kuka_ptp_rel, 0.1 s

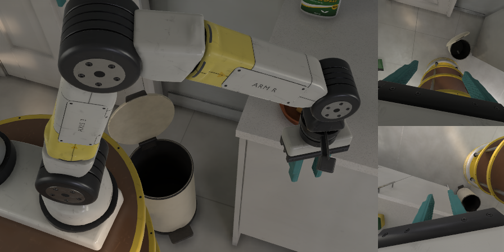R joints 77 5 9 106 -5 60 -97, 233 -582 1065, 0 0 -100, -52 85 0, 36. L joints -16 5 -10 111 -9 65 11, 482 144 1105, 0 0 -100, 0 -100 0, 110. Camera -260 -567 1936, 50 23 -84, 35 -94 -5

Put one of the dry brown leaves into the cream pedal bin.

R: PTP_REL {A1 -1.56, A2 1.30, A3 1.05, A4 -0.67, A5 -1.16, A6 -0.05, A7 -0.97}
L: PTP_REL {A1 1.44, A2 -0.82, A3 -1.04, A4 0.44, A5 -0.12, A6 -0.01, A7 -2.46}
